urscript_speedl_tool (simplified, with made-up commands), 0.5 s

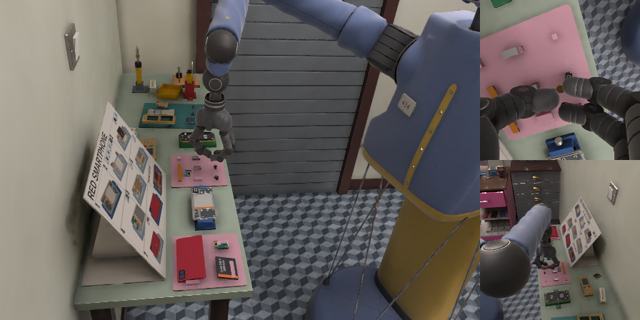R -40 744 1100, -2 100 0, 97 2 -26, 0, tips 0 -12 159, 15 12 161, -15 9 160. Camera 800, 4 56 83, 100 -7 0

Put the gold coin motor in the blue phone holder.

speedl(in_tool([-0.246, 0.033, -0.002, 0.01, 0.00, -0.16]), a=5)
rq_move(255)
set_thumb([0.000, 0.000, 0.000])
set_index([0.000, 0.000, 0.000])
set_middle([0.000, 0.000, 0.000])
